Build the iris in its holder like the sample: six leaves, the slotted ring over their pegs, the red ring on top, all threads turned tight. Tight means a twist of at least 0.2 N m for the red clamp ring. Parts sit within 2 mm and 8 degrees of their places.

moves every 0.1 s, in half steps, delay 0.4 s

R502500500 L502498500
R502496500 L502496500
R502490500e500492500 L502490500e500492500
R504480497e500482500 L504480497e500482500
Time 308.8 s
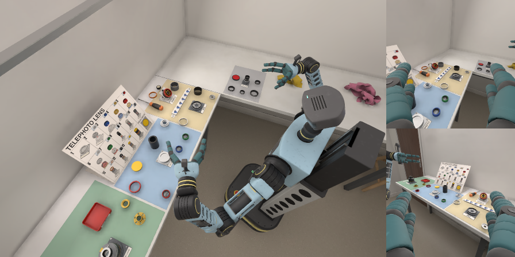C556 R598656441404507472472496596112t519434631i519566631m481566631r481434631e697714454 L490650336498506600600494503112t519566631i519434631m481434631r481566631e526715280

R504470497e500472498 L504468497e500470500
R504460497e500460498 L504458497e500460500
R502448500e500450500 L502448500e500450500
R502438500e500440502 L502438500e500440498
R502430500e501430506 L502430500e497432496
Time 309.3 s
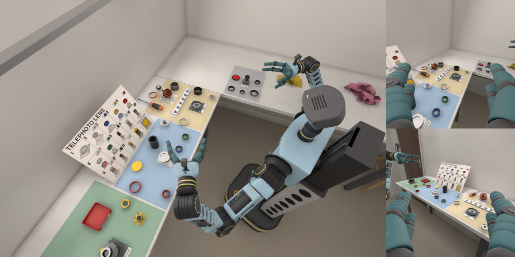C556 R598655441404507472472496596112t519434631i519566631m481566631r481434631e697712454 L490649336498506600600494503112t519566631i519434631m481434631r481566631e526713279

R502434500e501434504 L504432499e497436496
R502440500e500440502 L504438497e498442498
R504444499e500446500 L502444500e500446500
R504446499e500450498 L502448500e500448502
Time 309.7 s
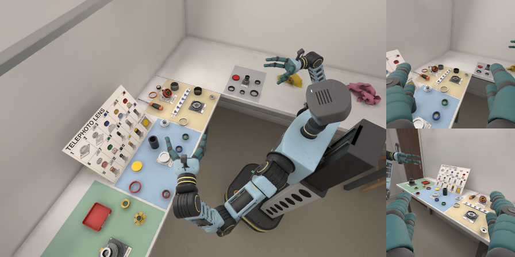C556 R598647441404507472472496596112t519434631i519566631m481566631r481434631e697705454 L490641336498506600600494503112t519566631i519434631m481434631r481566631e526706279

R504442497e500444500 L502444500e500444500
R502444498e500446500 L504444497e500446500
R502446498e500446500 L504444497e500446500
R502446500e500446500 L504444497e500446500
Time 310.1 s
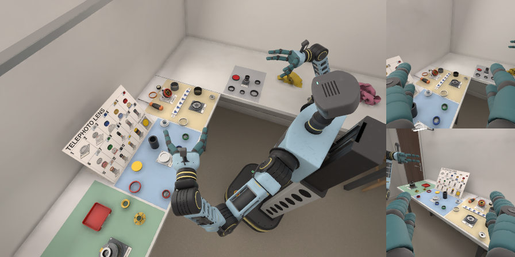C556 R598637441404507472472496596112t519434631i519566631m481566631r481434631e697694455 L490631336498506600600494503112t519566631i519434631m481434631r481566631e525695279

R502446500e500448500 L502446500e500446500
R504446499e500448498 L502446500e500448500
R504444499e500446500 L502444500e500446500
R504446499e500448500 L504446499e500448500
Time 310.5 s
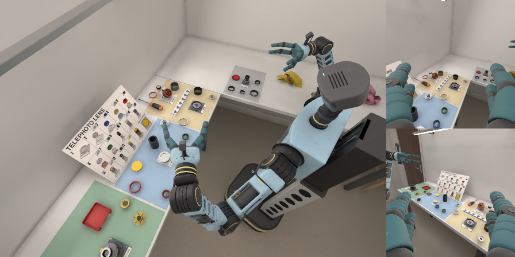C556 R598628440404507472472496596112t519434631i519566631m481566631r481434631e697685455 L490622336498506600600494503112t519566631i519434631m481434631r481566631e525686279

R502448500e500448500 L504446499e500448500
R502446498e500448500 L504446499e500448500
R502444498e500446500 L502444498e500446500
R504444497e500444500 L502444498e500446500
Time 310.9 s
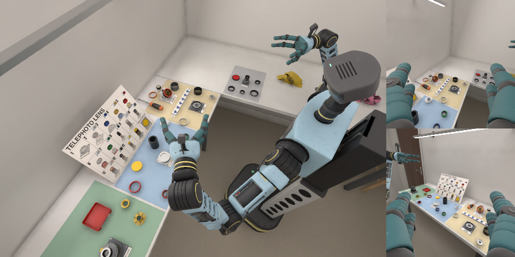C556 R598619441404507472472496596112t519434631i519566631m481566631r481434631e697676455 L490613336498506600600494503112t519566631i519434631m481434631r481566631e525677279

R504448499e500450498 L502448498e500448502
R504448499e500448498 L504446499e500448502
R502446500e500446498 L504444499e500446500
R502444500e500444500 L504442499e500444500
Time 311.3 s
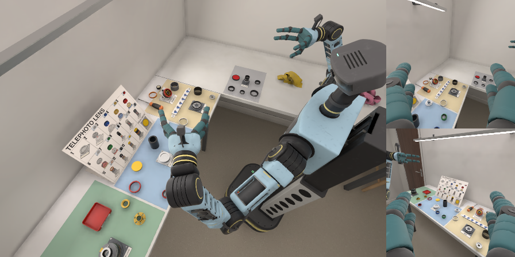C556 R598609441404507472472496596112t519434631i519566631m481566631r481434631e697665455 L490603336498506600600494503112t519566631i519434631m481434631r481566631e525666279

R504444499e500444500 L502444500e500444500
R504444497e500446500 L502446498e500446500
R504448497e500448498 L502448498e500448500
R502454498e499454496 L504452497e502454502
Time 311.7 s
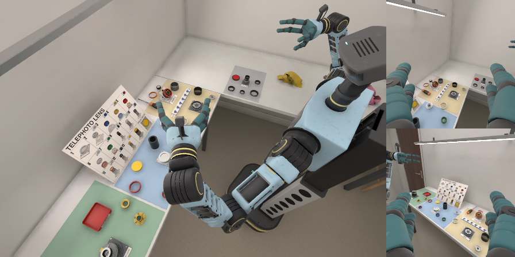C556 R598601441404507472472496596112t519434631i519566631m481566631r481434631e697659455 L490595336498506600600494503112t519566631i519434631m481434631r481566631e525660279

R502462500e499464494 L504462499e503462504
R504472499e499474496 L504472499e503474504
hold
hold
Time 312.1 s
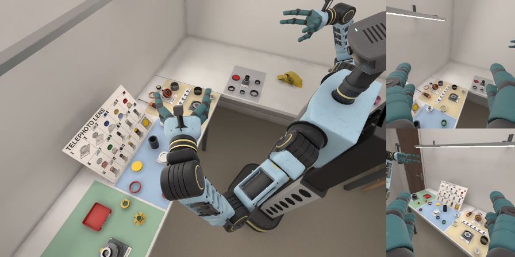C556 R598592441404507472472496596112t519434631i519566631m481566631r481434631e697650455 L490587336498506600600494503112t519566631i519434631m481434631r481566631e525651279

hold
hold
B502500501
B508500506
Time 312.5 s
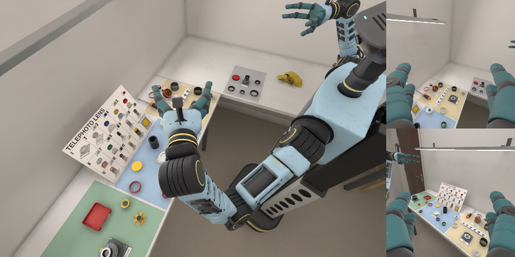C556 R598587441404507472472496596112t519434631i519566631m481566631r481434631e697645454 L490582336498506600600494503112t519566631i519434631m481434631r481566631e526646280

B518500513
B528499520
R491502507 B538499525
B545500531
B552500535
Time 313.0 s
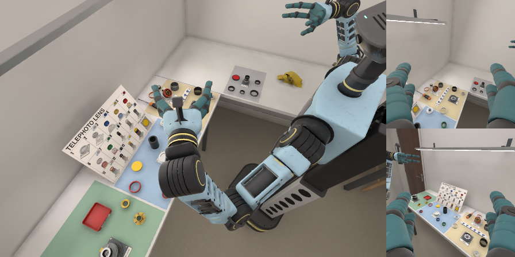C556 R598587441404507471471496596112t519434631i519566631m481566631r481434631e695645455 L490581336497506600600495503112t519566631i519434631m481434631r481566631e525646280

B556500539
B559500541
B559501542
B559500541
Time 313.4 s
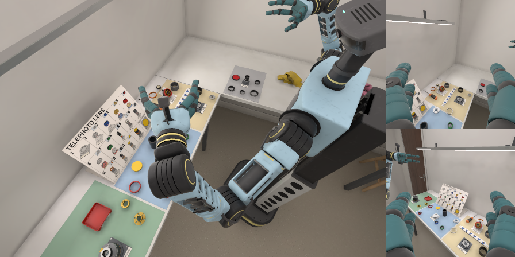C556 R580587448407507465464496593112t519434631i519566631m481566631r481434631e676645470 L480581336490506599599495511112t519566631i519434631m481434631r481566631e519646282

B556500539
B552500535
B545500531
B538500526
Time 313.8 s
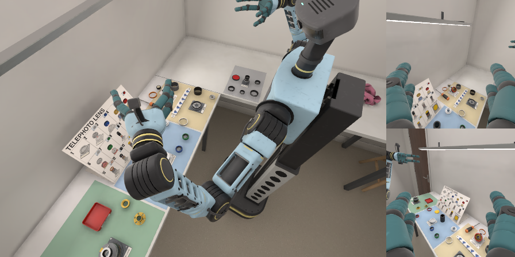C556 R549587458412507454453496588112t519434631i519566631m481566631r481434631e643645490 L464581335478506597597494522112t519566631i519434631m481434631r481566631e510646286

B529500520
B519499513
B508499507
hold
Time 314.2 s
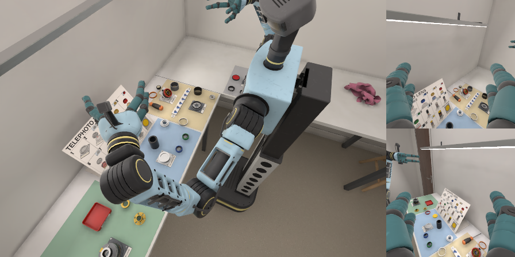C556 R521587464417507445444496583112t519434631i519566631m481566631r481434631e611645505 L449581332468507594594494532112t519566631i519434631m481434631r481566631e500646288

hold
hold
hold
hold
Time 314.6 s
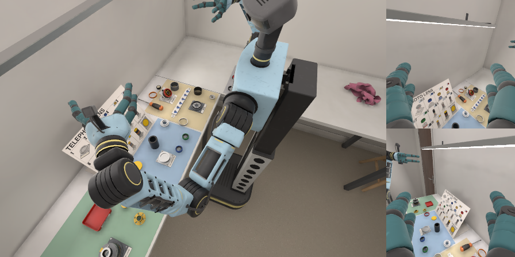C556 R509587464420507441441496580112t519434631i519566631m481566631r481434631e598645510 L443582330464506593593494537112t519566631i519434631m481434631r481566631e497646288

hold
hold
hold
hold
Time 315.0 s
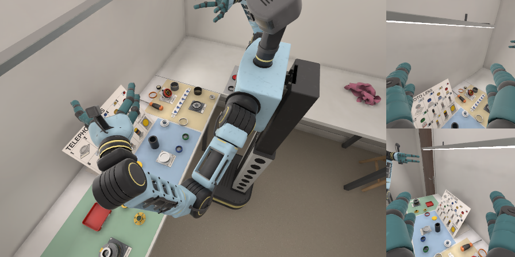C556 R511587464420507441441496580112t519434631i519566631m481566631r481434631e598645510 L445581329464506593593494537112t519566631i519434631m481434631r481566631e497646288

hold
hold
hold
R500500502500502502500
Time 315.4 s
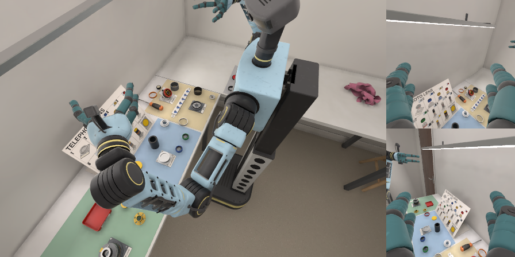C556 R510587464420507441441496580112t519434631i519566631m481566631r481434631e598645510 L444581329464506593593494537112t519566631i519434631m481434631r481566631e497646288

R493500507501504504500
R481502514505508507500e494504501
R467504522506514511500e490506500
R454508527509518514500e485512501
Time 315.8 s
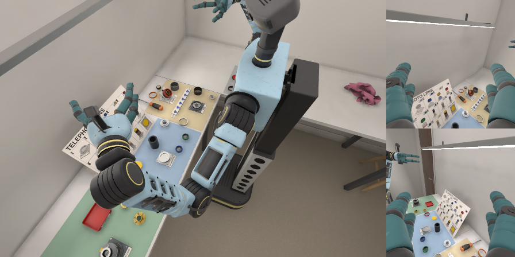C556 R510587464420507441441496580112t519434631i519566631m481566631r481434631e598645510 L444581330464506593593494537112t519566631i519434631m481434631r481566631e497646288

R445510531512522519500e482514500
R439506540513528525500e480516498
R433492560508534532500e478522496
R433474578502540539500e475526495
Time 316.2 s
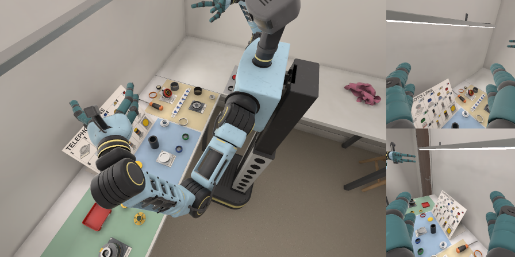C556 R506588467416505445445492583112t519434631i519566631m481566631r481434631e597645510 L444581329464506593593494537112t519566631i519434631m481434631r481566631e497646288

R434462591501544547500e469530494
R438458593504544552500e463532492
R444458584509544557500
R451460568514540560500e453536488
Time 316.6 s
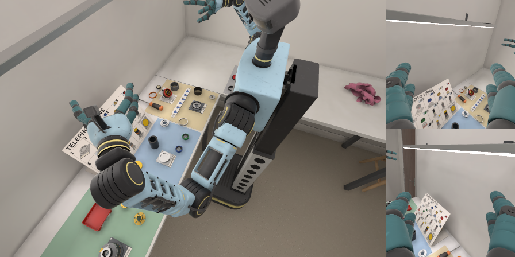C556 R497588473410498457458481589112t519434631i519566631m481566631r481434631e594647510 L444581329464506593593494537112t519566631i519434631m481434631r481566631e497646288

R459464541524536562500e448536487
R465468509532528564500e442536484
R470472486537520567500e435536480
R476480458541510568500e429536477
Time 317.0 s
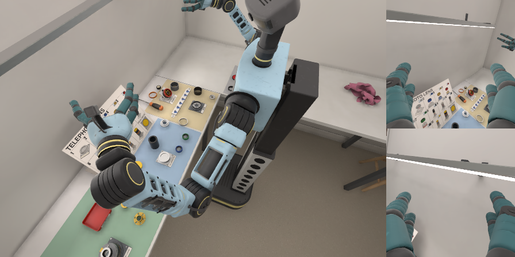C556 R485581488406473478486472595112t519434631i519566631m481566631r481434631e589652509 L444581330464506593593494537112t519566631i519434631m481434631r481566631e497645288

R477496424550498565500e425532476
R472524380562486556500e421526476
R466558336577474544500e420518473
R461598300587464532500e418512473
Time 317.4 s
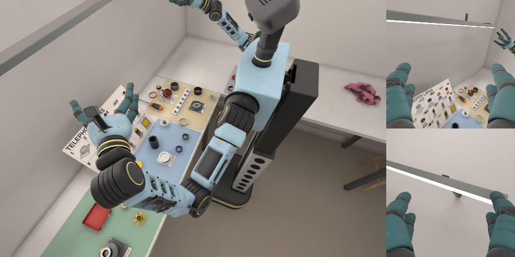C556 R479575493418444487515458589112t519434631i519566631m481566631r481434631e580657507 L444581329464506593593494537112t519566631i519434631m481434631r481566631e497645288

R460638279600458519500e418504473
R460680275609454504500e420498473
R466718287618452492500e422490474
R473748313624454483500e422484474
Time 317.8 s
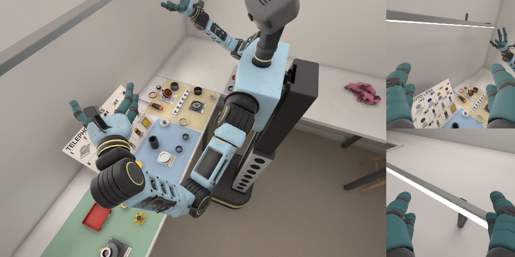C556 R474576476442427464530440574112t519434631i519566631m481566631r481434631e567662503 L444581330464506593593494537112t519566631i519434631m481434631r481566631e497646288

R482766349628458473500e424480474
R489772396631466468500e428476475
R495764444632474464500e430474473
R498744489630482465500e436472473
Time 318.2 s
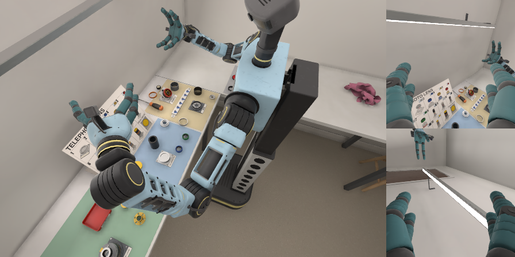C556 R468603439462458418522409537112t519434631i519566631m481566631r481434631e554664497 L444581329464506593593494537112t519566631i519434631m481434631r481566631e497646288

R500714529623492466500e441472471
R500680557618498471500e446474473
R498644577609504475500e452474474
R496608587600508482500e456476475
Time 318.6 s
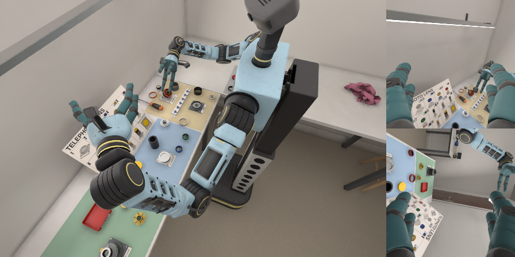C556 R465648417482528406506405471112t519434631i519566631m481566631r481434631e543661493 L444581329464506593593494537112t519566631i519434631m481434631r481566631e497646288

R496576587588510488500e464478478
R496550579575512491500e470482479
R497532567560512494500e475484483
R497518553546510497500e480488486
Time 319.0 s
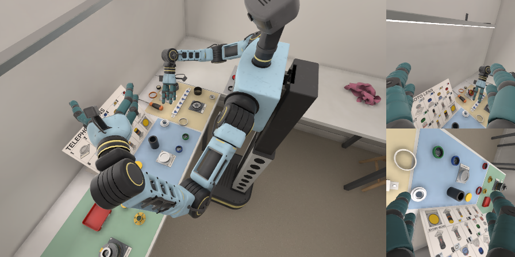C556 R465683424495582444493443418112t519434631i519566631m481566631r481434631e534658488 L444581329464506593593494537112t519566631i519434631m481434631r481566631e497646288

R499508536533506499500e486492489
R502504521
hold
hold
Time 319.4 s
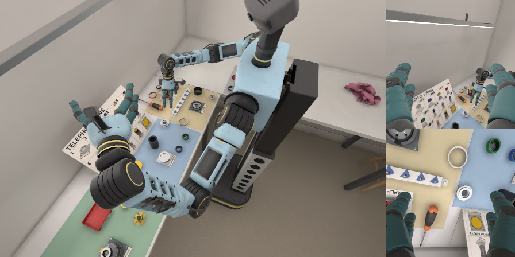C556 R464694438500599486485486402112t519434631i519566631m481566631r481434631e529655485 L444581329464506593593494537112t519566631i519434631m481434631r481566631e497646288

R502498502
hold
hold
hold
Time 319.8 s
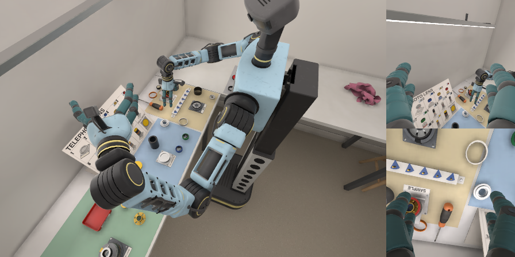C556 R464695443500600500483500402112t519434631i519566631m481566631r481434631e527654484 L444581329464506593593494537112t519566631i519434631m481434631r481566631e497646288

hold
R504498501
R506498501
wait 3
R504506501t500507500i500493500m500493500r500507500
R504516501t500512500i500488500m500488500r500512500
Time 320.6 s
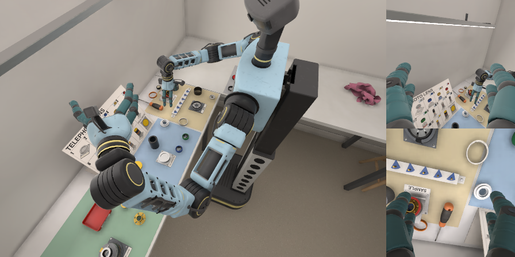C556 R464695443500600500483500402112t519434631i519566631m481566631r481434631e528654484 L444581329464506593593494537112t519566631i519434631m481434631r481566631e497646288

R504532501t500511500i500489500m500489500r500512500
R502546500t500511500i500489500m500489500r500511500
R504560501500502500500t500511500i500489500m500489500r500511500
R502566500t500511500i500489500m500489500r500511500
R504566501t500511500i500489500m500489500r500511500
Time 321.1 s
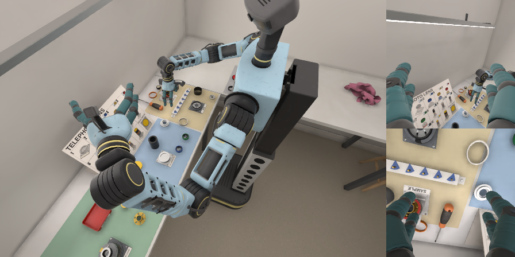C556 R464697443500600500483500402099t519443631i519558632m481558632r481442632e528654484 L444581329464506593593494537112t519566631i519434631m481434631r481566631e497646288

R504564501t500511500i500489500m500489500r500511500
R504554503t500511500i500489500m500489500r500511500
R504546503t500512500i500489500m500489500r500511500
R502532502t500512500i500488500m500488500r500512500
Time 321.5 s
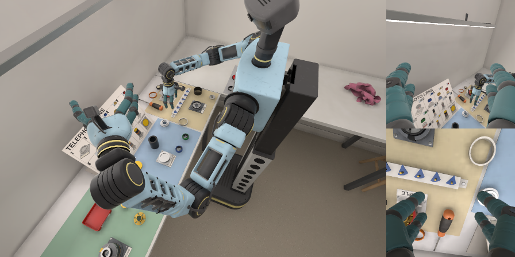C556 R464708443501600500482500402070t519458631i519544632m481544632r481456632e530657483 L444581329464506593593494537112t519566631i519434631m481434631r481566631e497646288

R502522500t500513500i500488500m500488500r500512500
Rt500513499i500487499m500487499r500513499
Rt500506499i500487499m500487499r500513499
Rt500505500i500494500m500494500r500506500
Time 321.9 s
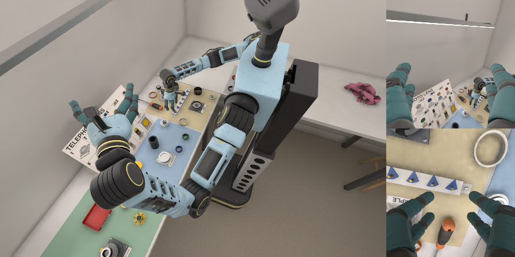C556 R464715443500600500482500402047t519470632i519533632m481533632r481467632e531659482 L444581329464506593593494537112t519566631i519434631m481434631r481566631e497646288

Ri500495500m500495500r500505500
Rt500503499i500495498m500495498r500505498
Rt500510496i500485494m500485494r500515494
R502500500t500503499i500496499m500496499r500504499
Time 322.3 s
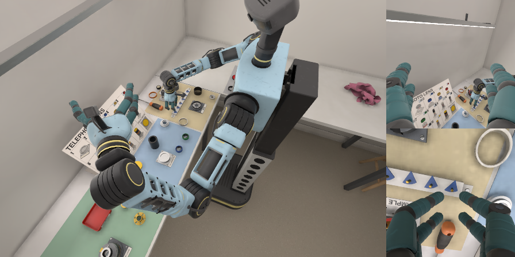C556 R464718443500600500482500402020t519483631i519519631m481519631r481482631e531660481 L444581329464506593593494537112t519566631i519434631m481434631r481566631e497646288

R502504500t500508497i500488495m500488495r500512495
R502512500t500499501i500501501m500501501r500499501
R500518498t500507498i500489496m500489496r500511496
R500522498t500497502i500503502m500503502r500497502
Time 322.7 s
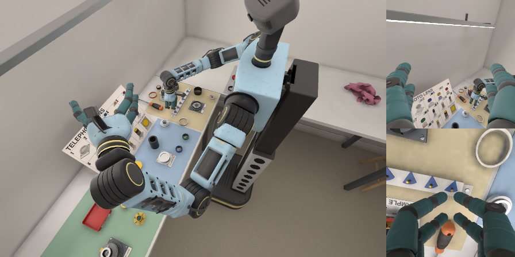C556 R464718443500600500482500402003t519490629i519509628m481509628r481491628e531660481 L444581329464506593593494537112t519566631i519434631m481434631r481566631e497646288

R500524498t500504499i500494498m500493498r500507498
R500524498t500496502i500506503m500505503r500494503
R500522498i500506503
R502520500m500505502
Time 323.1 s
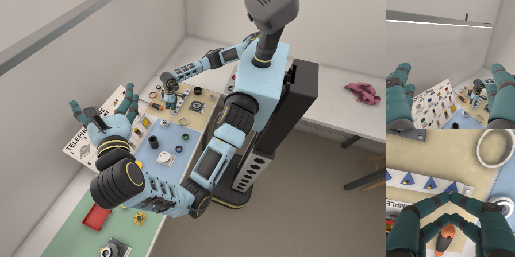C556 R464720443500600500482500402000t519493629i519505628m481506628r481494628e531661481 L444581329464506593593494537112t519566631i519434631m481434631r481566631e497646288

R502516500
Rt500499500
hold
hold
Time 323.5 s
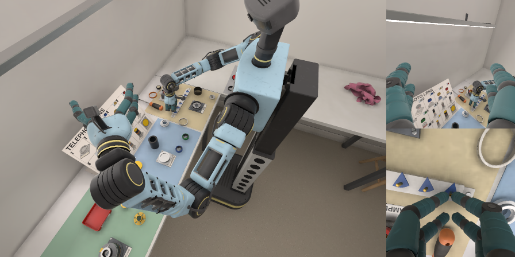C556 R464724442500600500482500402006t519489631i519511631m481511631r481489631e531662479 L444581329464506593593494537112t519566631i519434631m481434631r481566631e497646288

hold
Rt500505500i500495500m500495500r500505500
hold
Rt500505500i500495500m500495500r500505500
Rt500499500i500500499m500495500r500505500
Rt500503498i500494497m500496498r500504498
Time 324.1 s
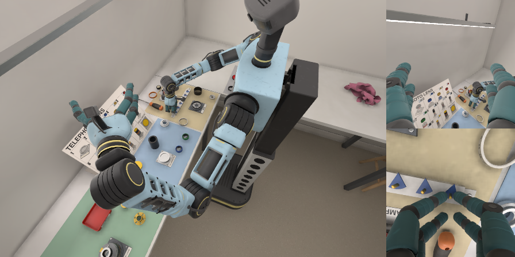C556 R464725443500600500482500402008t519488631i519512631m481512631r481488631e531662479 L444581329464506593593494537112t519566631i519434631m481434631r481566631e497646288

Rt500504498i500493497
Rt500505499m500496498r500505498
R502496500m500496498r500504498
R504488501
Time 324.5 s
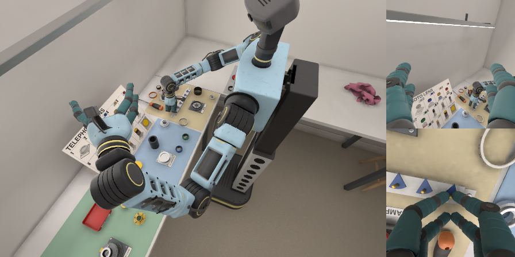C556 R464725443500600500482500402003t519491631i519510632m481507631r481493632e531662479 L444581329464506593593494537112t519566631i519434631m481434631r481566631e497646288

R504474501t500504498
R511464506500502502500
R526460513500508502500
R550466527500518500500
